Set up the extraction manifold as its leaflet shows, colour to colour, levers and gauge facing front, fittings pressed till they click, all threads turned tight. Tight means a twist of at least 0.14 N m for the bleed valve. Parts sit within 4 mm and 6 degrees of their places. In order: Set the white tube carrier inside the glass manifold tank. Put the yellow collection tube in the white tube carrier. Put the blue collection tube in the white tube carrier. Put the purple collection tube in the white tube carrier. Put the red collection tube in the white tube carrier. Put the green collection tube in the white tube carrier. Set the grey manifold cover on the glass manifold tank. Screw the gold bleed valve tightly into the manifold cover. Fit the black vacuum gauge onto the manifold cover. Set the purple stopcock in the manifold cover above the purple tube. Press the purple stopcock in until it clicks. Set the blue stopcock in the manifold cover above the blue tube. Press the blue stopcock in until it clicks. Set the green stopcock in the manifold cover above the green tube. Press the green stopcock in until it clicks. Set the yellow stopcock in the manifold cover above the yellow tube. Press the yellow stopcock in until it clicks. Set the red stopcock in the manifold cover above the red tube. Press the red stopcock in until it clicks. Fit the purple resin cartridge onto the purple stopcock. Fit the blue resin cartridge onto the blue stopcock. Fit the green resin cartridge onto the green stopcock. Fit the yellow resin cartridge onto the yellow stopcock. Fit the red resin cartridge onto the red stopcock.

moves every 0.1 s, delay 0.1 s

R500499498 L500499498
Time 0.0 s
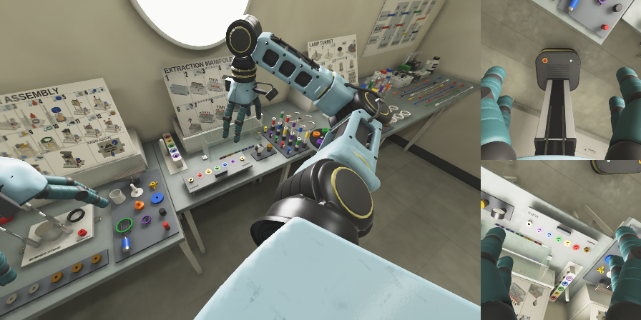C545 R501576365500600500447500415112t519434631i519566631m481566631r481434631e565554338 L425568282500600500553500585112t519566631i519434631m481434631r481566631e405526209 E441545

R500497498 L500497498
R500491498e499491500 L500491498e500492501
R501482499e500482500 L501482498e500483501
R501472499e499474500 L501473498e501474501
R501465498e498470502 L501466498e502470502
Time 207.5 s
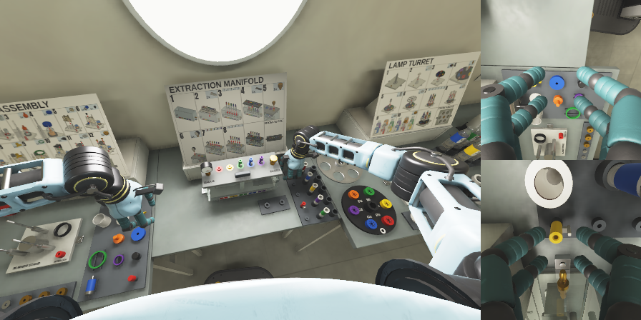C554 R550667351492600499517500401028t519478631i519522631m481522631r481478631e591578294 L432622293500600500520500402032t519524631i519476631m481476631r481523631e373546250 E495555

Ri500498500m500495500r500504500
Rt500500499i500501500m500495500
Rt500504499i500494499m500496499r500505499
Rt500508497i500487495m500490496r500511495
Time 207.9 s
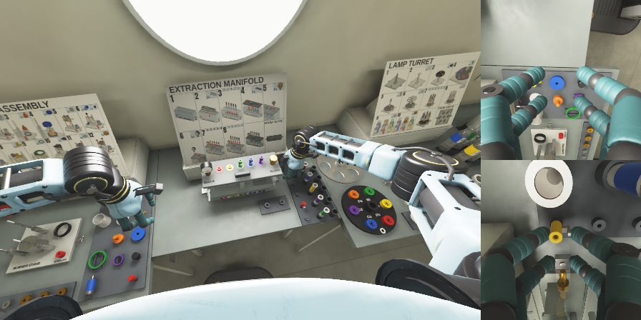C554 R550667351492600499517500401020t519482631i519518631m481516631r481486631e591578294 L432622293500600500520500402032t519524631i519476631m481476631r481523631e373546250 E495555

Rt500513496i500480492m500485493r500517492
Rt500513495i500479491m500485493r500516492
Rt500514495i500479491
hold
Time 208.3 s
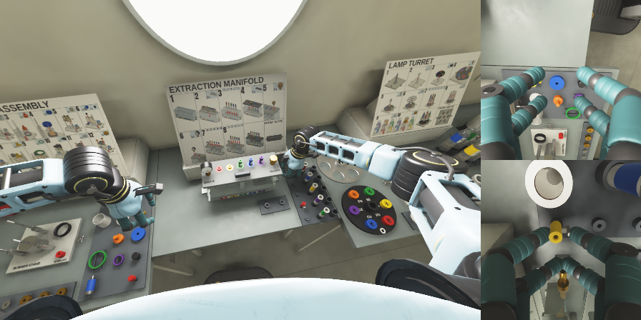C554 R550667351492600499517500401016t519483631i519516631m481508628r481496627e591578294 L432622293500600500520500402032t519524631i519476631m481476631r481523631e373546250 E495555

hold
R500490499
R500479499
R501461499
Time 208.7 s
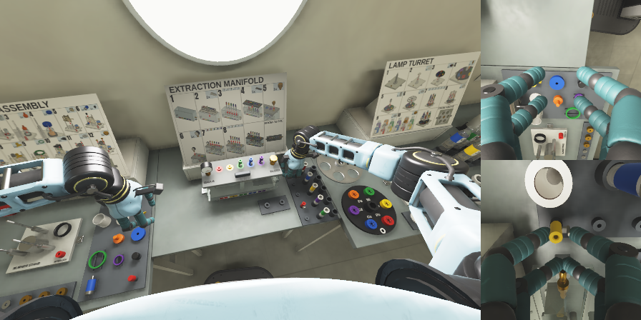C554 R550667351492600499517500401016t519484631i519516631m481508628r481496627e591578294 L432622293500600500520500402032t519524631i519476631m481476631r481523631e373546250 E495555

R500446499
R497435498
R491431497e514472501
R481432495e507472505
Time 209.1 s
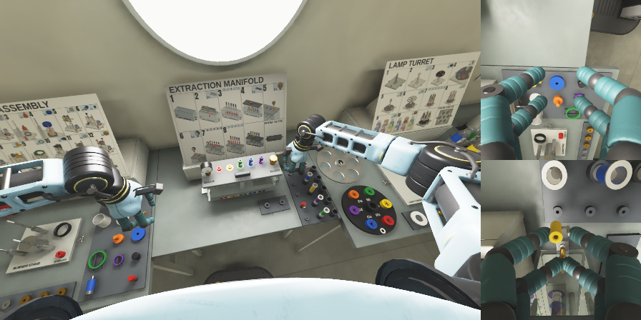C554 R549652351492600499517501401016t519484631i519516631m481508628r481496627e596572293 L432622293500600500520500402032t519524631i519476631m481476631r481523631e373546250 E495555

R469435494
R456442492
R446448490
R438456488
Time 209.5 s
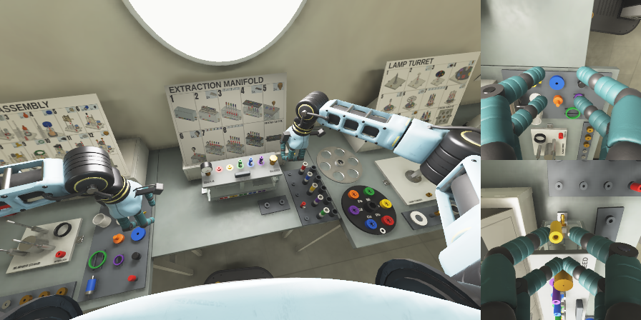C554 R541632350492600499517501401016t519484631i519516631m481508628r481496627e597564295 L432623293500600500520500402032t519524631i519476631m481476631r481523631e373546250 E495555

R433463487
R429472486499499501500
R427480486
R426488486
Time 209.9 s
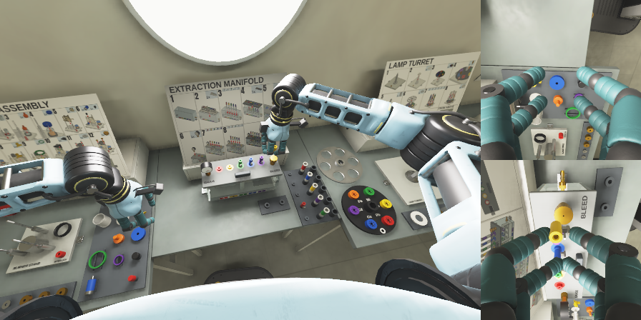C554 R522620347492600499517500401016t519484631i519516631m481508628r481496627e587561302 L432623293500600500520500402032t519524631i519476631m481476631r481523631e373546250 E495555

R426497486500499500500
R431508486
R439517488
R453527490
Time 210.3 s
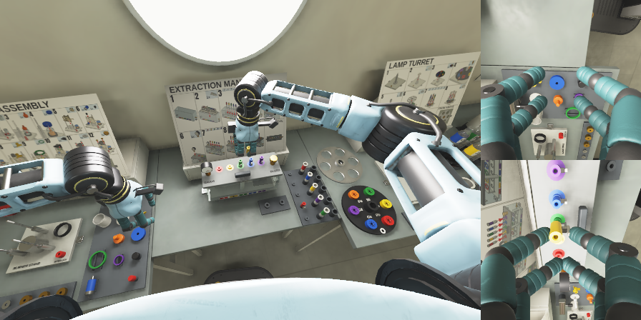C554 R499618343492600498518499402016t519484631i519516631m481508628r481496627e570561307 L432623293500600500520500402032t519524631i519476631m481476631r481523631e373546250 E495555

R467533493
R482531495
R493525497501500501500
R499516498
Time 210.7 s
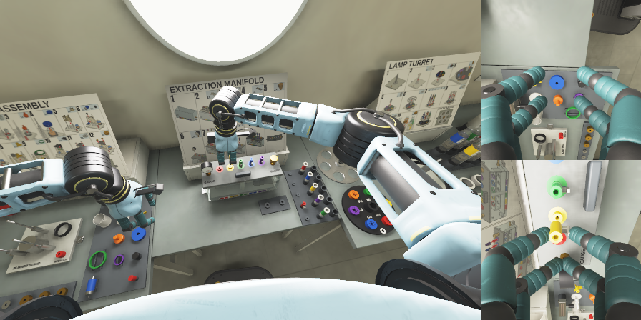C554 R486627341492600498518499402016t519484631i519516631m481508628r481496627e559565308 L433623293500600500520500402032t519524631i519476631m481476631r481523631e373546250 E495555

hold
R501503499
hold
hold
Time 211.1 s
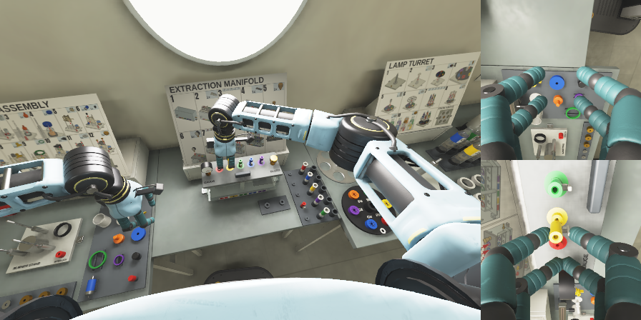C554 R485631341492600498518500402016t519484631i519516631m481508628r481496627e558567307 L433623293500600500520500402032t519524631i519476631m481476631r481523631e373546250 E495555

hold
hold
R502499499
hold
R502499499
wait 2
R501503498499495499500
R501506497497491498500
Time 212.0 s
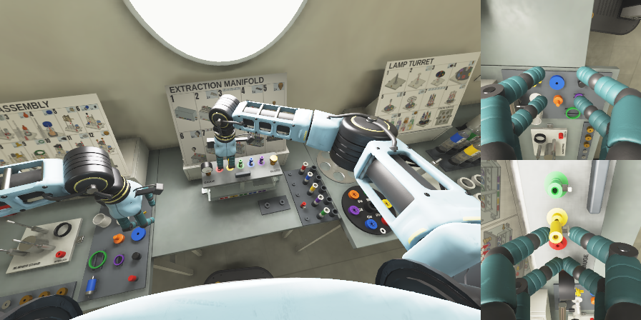C554 R485631341492600498518500402016t519484631i519516631m481508628r481496627e558567308 L433623293500600500520500402032t519524631i519476631m481476631r481523631e373546250 E495555

R501509497497491498500
R501509498
hold
R501503499
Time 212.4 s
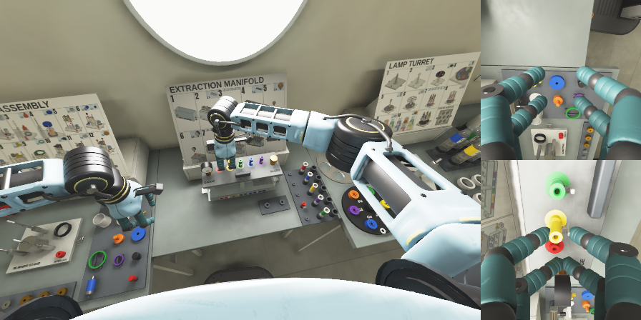C554 R485633340494600495526497403016t519484631i519516631m481508628r481496627e556568307 L433623293500600500520500402032t519524631i519476631m481476631r481523631e373546250 E495555

hold
hold
hold
R501500499t500506498i500489496m500495498r500505498
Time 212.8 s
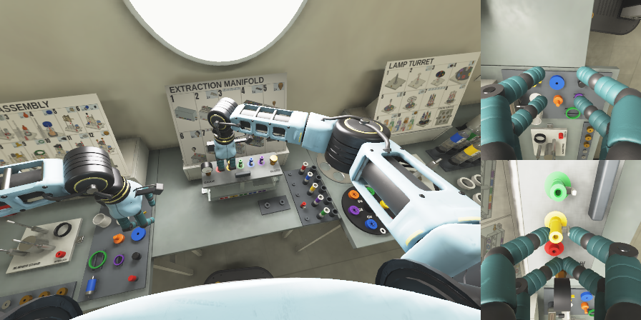C554 R485634340494600495527497404016t519484631i519516631m481508628r481496627e556568307 L433623293500600500520500402032t519524631i519476631m481476631r481523631e373546250 E495555

Rt500499500i500499500m500501500r500501500
Rt500498500i500502500m500502500r500498500
R501498499t500496500i500504500m500504500r500496500
R501492499t500495500i500506500m500507501r500489501
R501484499t500495500m500509502r500487503
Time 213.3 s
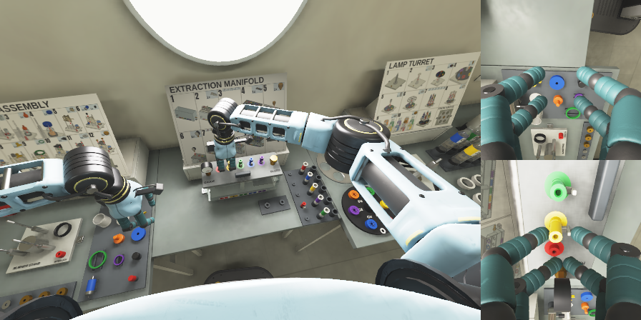C554 R485634340494600495527497404022t519480631i519519631m481511628r481493628e556568307 L433623293500600500520500402032t519524631i519476631m481476631r481523631e373546250 E495555

R501479499t500499500i500503500m500509502r500488503
R501478499r500492502
R502483499m500504501r500495501
hold
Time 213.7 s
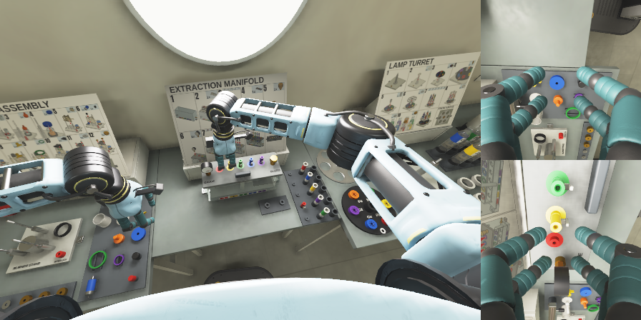C554 R485629340494600495527497404029t519478631i519523631m481520630r481481631e556566308 L433623293500600500520500402032t519524631i519476631m481476631r481523631e373546250 E495555

Rm500502501r500498500
hold
hold
R501501499501501499500t500505500i500494500m500495500r500504500
R500502500502502498500
